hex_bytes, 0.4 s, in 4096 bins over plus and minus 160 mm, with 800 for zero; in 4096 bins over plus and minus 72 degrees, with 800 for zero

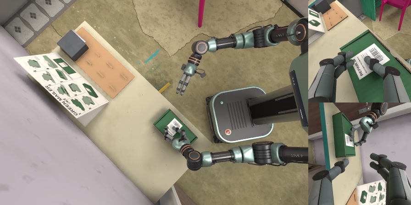R 143 1320 224, -37 25 -89, -25 -96 -16, 50, tips 0 -34 146, 12 33 147, -12 32 147. L 95 1396 33, -40 67 63, 91 35 22, 23, tips 0 20 145, 12 -21 147, -12 -20 146. Base. Camera 2337, 0 99 13, 100 0 0

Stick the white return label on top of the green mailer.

8038018028008008009A48008008008008008008008008008C38787D2800800800CB08007FF7FE800800800800800800800800800
